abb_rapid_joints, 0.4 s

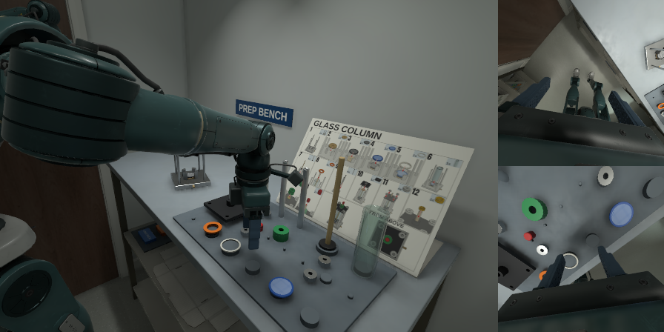R joints 90 128 -108 113 -97 74 -128, 150 -573 84, 0 0 -100, -91 -41 -1, 62. L joints 109 39 -83 108 -69 103 -107, 393 137 338, 0 0 -100, 0 -100 0, 110. Torso joints 490. Base. Camera -299 -676 412, 91 22 -36, 25 -97 3
T_ROB_R: MoveAbsJ [90.5,128.0,-108.0,112.9,-97.0,73.7,-128.4], vmax, fine, tool0;
T_ROB_R: g_MoveTo 62.2;
T_ROB_L: MoveAbsJ [109.1,39.1,-82.5,108.2,-69.3,103.3,-107.3], vmax, fine, tool0;
T_ROB_L: g_MoveTo 110.0;
Set_torso [489.9];
Set_base [0.0,0.0,0.0];

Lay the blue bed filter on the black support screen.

T_ROB_R: MoveAbsJ [93.1,130.9,-111.8,98.1,-94.9,71.0,-143.7], vmax, fine, tool0;
T_ROB_L: MoveAbsJ [108.7,39.2,-82.7,108.6,-69.7,103.0,-107.2], vmax, fine, tool0;
Set_torso [493.5];
Set_base [-0.1,0.0,0.0];
